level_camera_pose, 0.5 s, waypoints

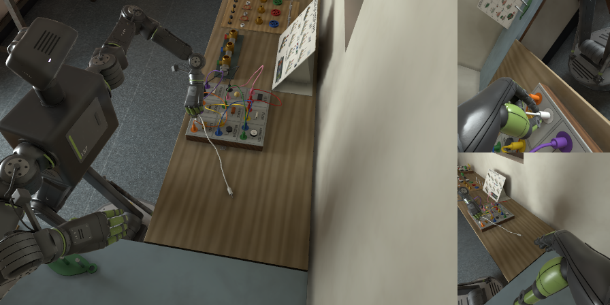R -292 794 368, -16 87 47, 94 -1 34, 96, tips 15 -12 123, 21 106 124, 4 106 125, -13 107 122, -28 104 102. L -111 1167 1041, 22 97 -8, 34 0 94, 0, tips 14 -37 123, 17 -56 124, 7 -44 67, -10 -41 59, -22 -41 54. Base. Camera 1247, 2 81 59, 100 -2 0
R427699342484587547594499534096t500500500i500500500m500500500r500500500l500500500 L472792510522597492534500594000t500500500i500500500m500500500r500500500l500500500 B500500500

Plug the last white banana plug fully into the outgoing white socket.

L469781510518598500522496597014t500511501i498489502m499501507r500501506l500501504
